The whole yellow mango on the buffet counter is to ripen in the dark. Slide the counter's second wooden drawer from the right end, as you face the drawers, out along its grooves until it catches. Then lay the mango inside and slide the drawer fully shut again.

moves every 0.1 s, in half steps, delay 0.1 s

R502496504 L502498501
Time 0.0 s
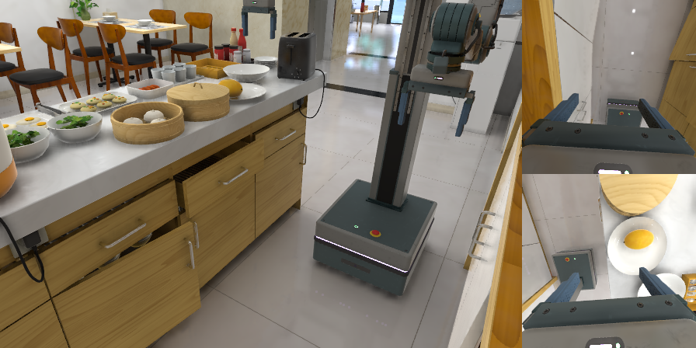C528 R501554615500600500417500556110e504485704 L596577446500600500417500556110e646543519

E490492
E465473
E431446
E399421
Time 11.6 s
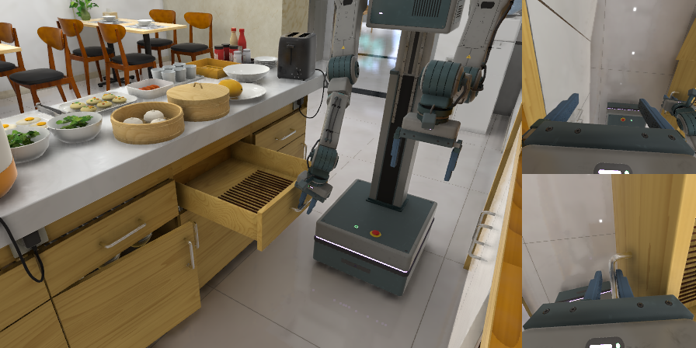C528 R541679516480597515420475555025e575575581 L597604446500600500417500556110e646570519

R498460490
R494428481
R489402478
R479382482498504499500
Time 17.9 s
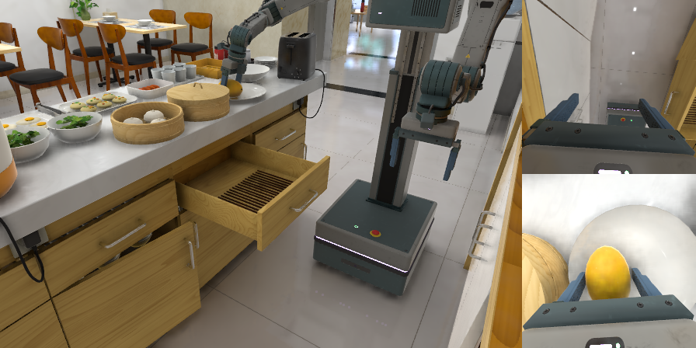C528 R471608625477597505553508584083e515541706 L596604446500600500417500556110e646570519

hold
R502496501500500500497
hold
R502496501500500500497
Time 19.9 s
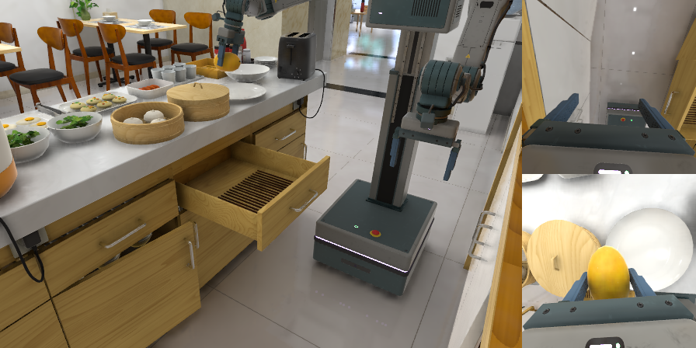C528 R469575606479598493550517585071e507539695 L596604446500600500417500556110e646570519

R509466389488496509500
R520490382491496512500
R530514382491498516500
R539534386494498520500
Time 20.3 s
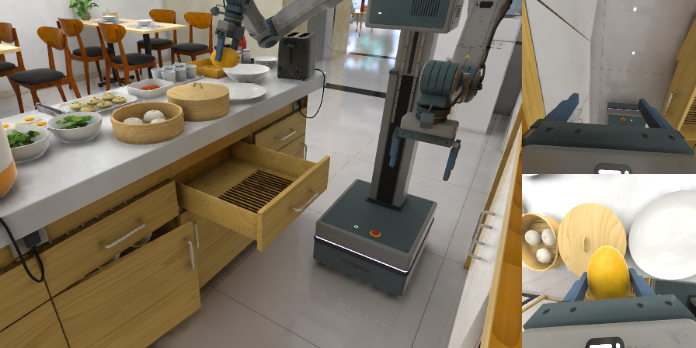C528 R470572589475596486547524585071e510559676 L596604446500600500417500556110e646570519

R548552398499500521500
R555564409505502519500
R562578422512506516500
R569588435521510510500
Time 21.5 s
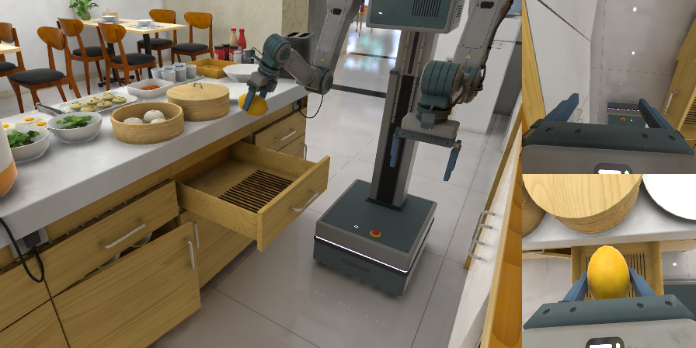C528 R495603560462592514552509585071e561594620 L597604446500600500417500556110e646570519

hold
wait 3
R503494503
R503492503
hold
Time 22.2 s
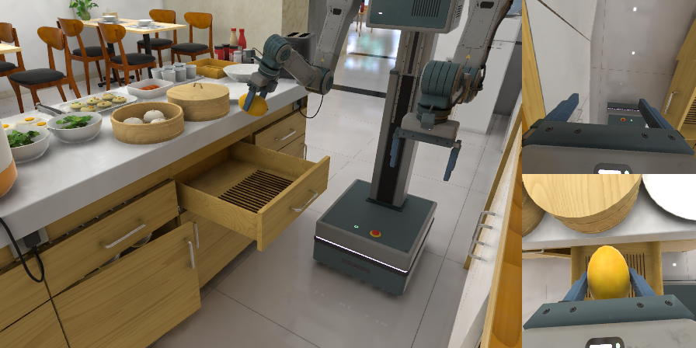C528 R495603560462592514552509585071e561594620 L597604446500600500417500556110e646570519

hold
hold
R500522500502500501500
R498552500
R496590501505500503500
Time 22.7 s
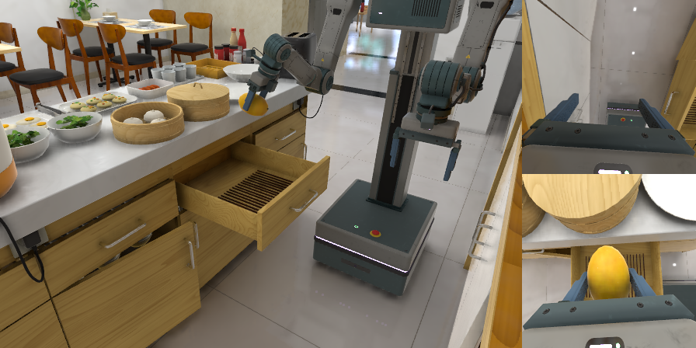C528 R495605560462591514552508585071e562595621 L596604446500600500417500556110e646570519

R495610503505500503500
R493624506505502505500
R490628509504500507500
R483628514504500507500
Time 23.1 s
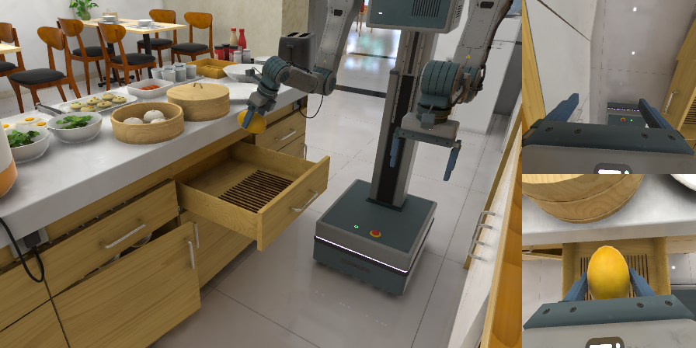C528 R494622561461590517552507585071e565596624 L596604446500600500417500556110e646570519

R474626520504500507500
R464622529504500507500
R455618535504498507500
R446614541502498508500
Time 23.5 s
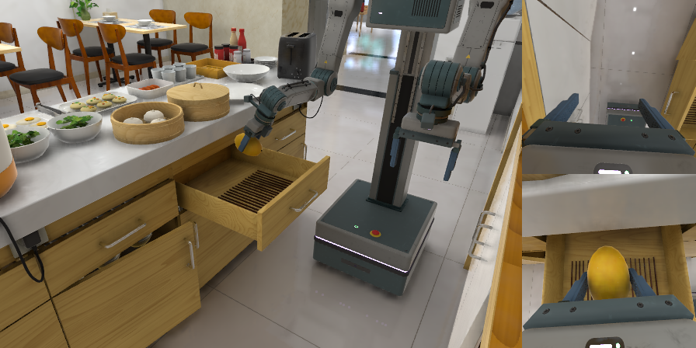C528 R488647564456588520552506585071e565597628 L597604446500600500417500556110e646570519

R441608547502498508500
R436600550
R432590553
R437574545498500500500
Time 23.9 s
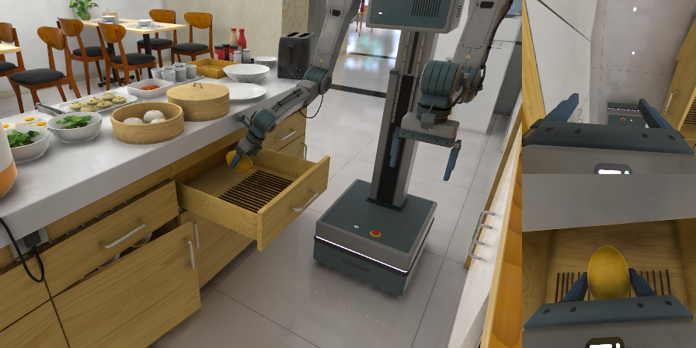C528 R478667572453586521551507586071e557596629 L596604446500600500417500556110e646570519

R447560539498500499500
R463544525
R476534520
R486526511
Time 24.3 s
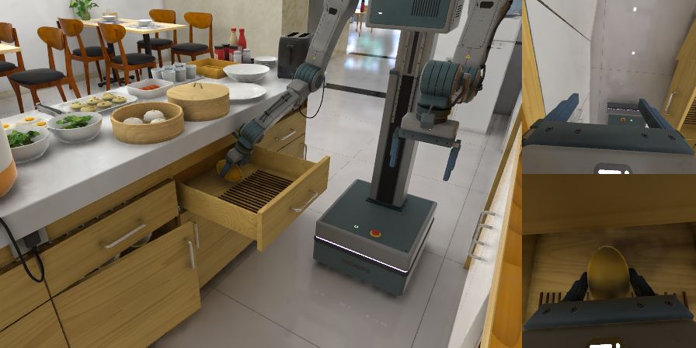C528 R469678578454586520551507586071e551593628 L596604446500600500417500556110e646570519

R492522510
R495514505
R499508502498500500525
hold
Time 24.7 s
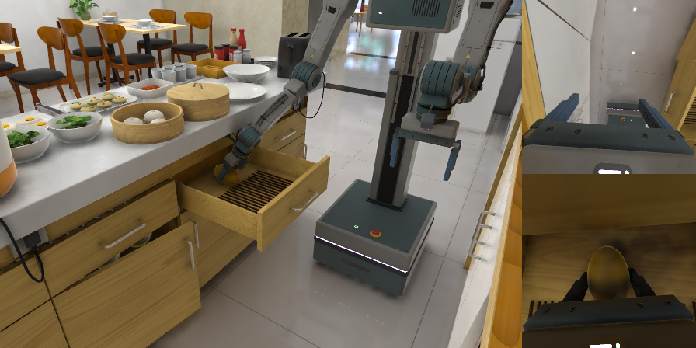C528 R467682580454586520551507586071e549592626 L596604446500600500417500556110e646570519

R502500501500500500500
hold
hold
hold
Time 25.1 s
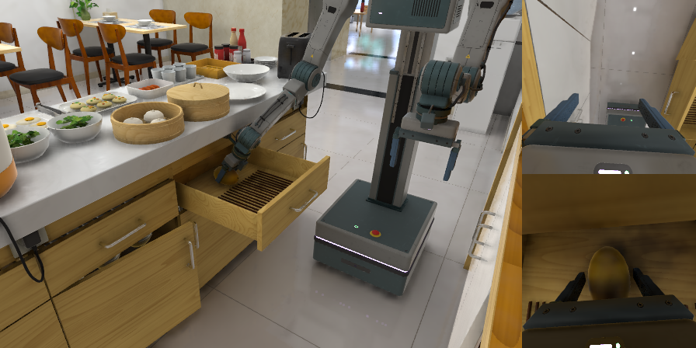C528 R467683580454586520551508586096e549591625 L596604446500600500417500556110e646570519

hold
hold
R511480495
R522458489
R544432476500500498500
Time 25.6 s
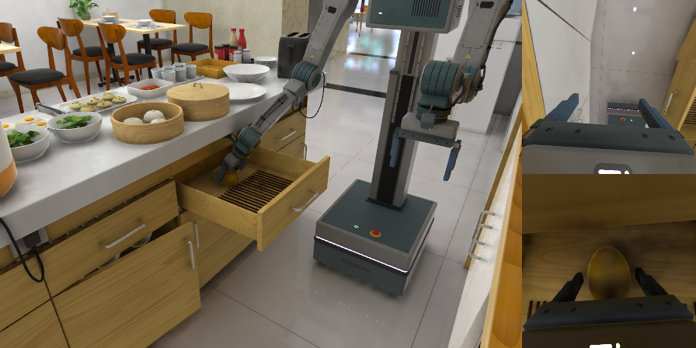C528 R468682579454586520551507586096e549592626 L596604446500600500417500556110e646570519

R559416464499502496500
R578416447500502490500
R585422433501504485460
R590434420500504482460
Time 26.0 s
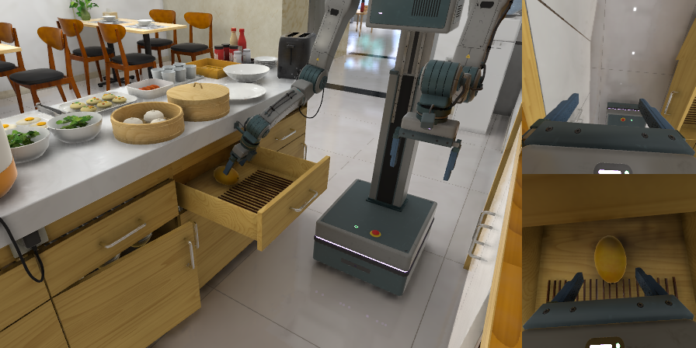C528 R480667571458589520552505585096e558596629 L597604446500600500417500556110e646570519

R591444413499504480460
R594452408499504478500
R593456407501504477460
R595458404500506475460
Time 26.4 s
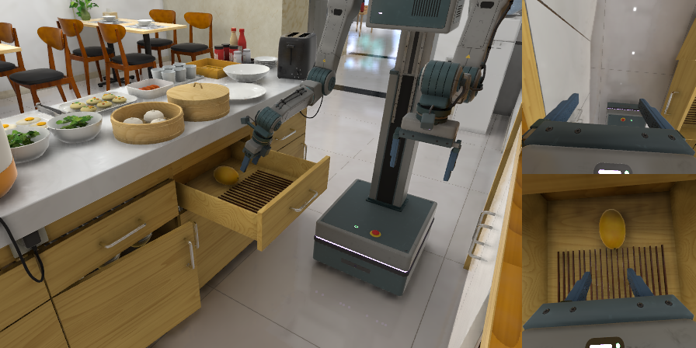C528 R496658555470593521555499584056e564595618 L596604446500600500417500556110e646570519

R595462404500506475460
R595464406498504476460
R598468408498504476478
R600472407499504478500
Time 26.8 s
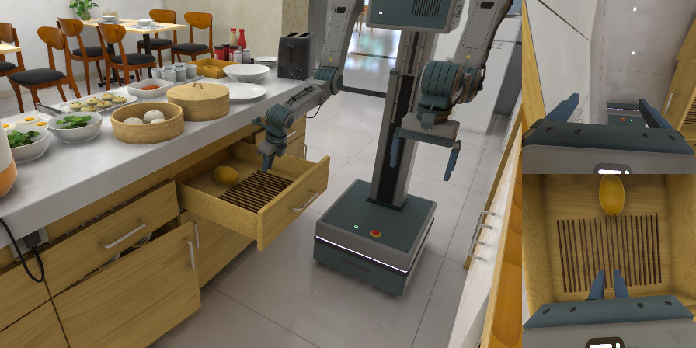C528 R512653539484596521556491582016e569590604 L597604446500600500417500556110e646570519

R602480409499504478500
R605494412497504478500
R607512420497504480500
R601542438496504484500
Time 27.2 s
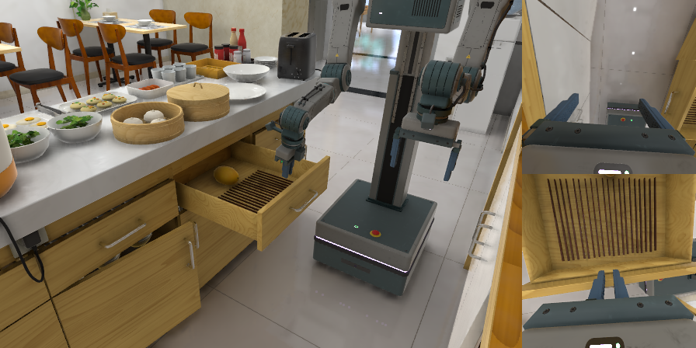C528 R530651523497598521557484581014e573584592 L597604446500600500417500556110e646570519

R593570458496504491500
R578594482495502497500
R568604501494502501500
R550598513495500503500
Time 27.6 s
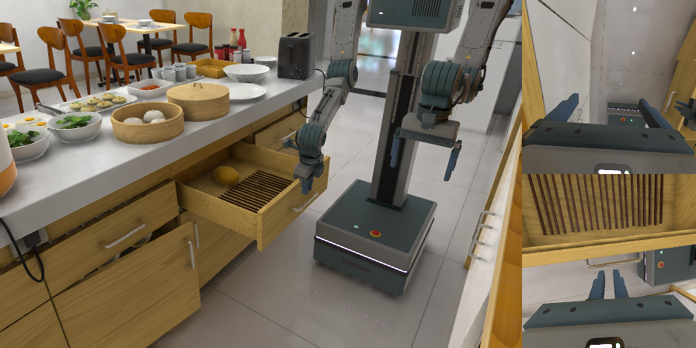C528 R543664518501598519557483580014e576581587 L597604446500600500417500556110e646570519

R533584519
R519566520497500503500
R507548521
R482528531501500504500
